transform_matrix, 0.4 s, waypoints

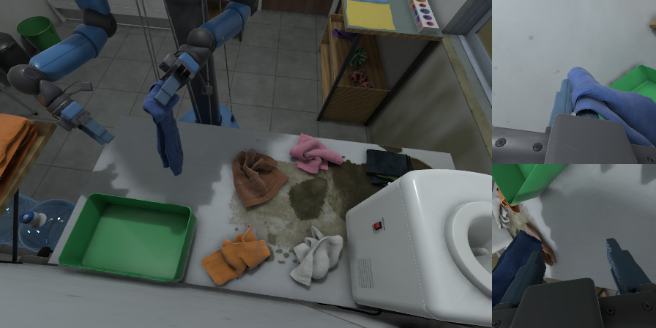R 494 -114 935, 23 63 -74, -26 -69 -67, 80. L 482 123 1132, 98 -21 0, -15 -68 -72, 9. Base. Camera 824 367 1540, -45 -5 -89, -14 99 2
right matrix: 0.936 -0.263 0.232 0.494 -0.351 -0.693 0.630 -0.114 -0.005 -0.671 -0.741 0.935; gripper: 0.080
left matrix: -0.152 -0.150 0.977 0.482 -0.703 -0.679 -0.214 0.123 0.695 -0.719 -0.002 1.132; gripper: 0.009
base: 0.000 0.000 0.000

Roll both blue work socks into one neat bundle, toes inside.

right matrix: 0.936 -0.263 0.233 0.494 -0.351 -0.693 0.630 -0.114 -0.005 -0.672 -0.741 0.935
left matrix: -0.155 -0.078 0.985 0.480 -0.882 -0.438 -0.174 0.132 0.445 -0.896 -0.001 1.141; gripper: 0.006
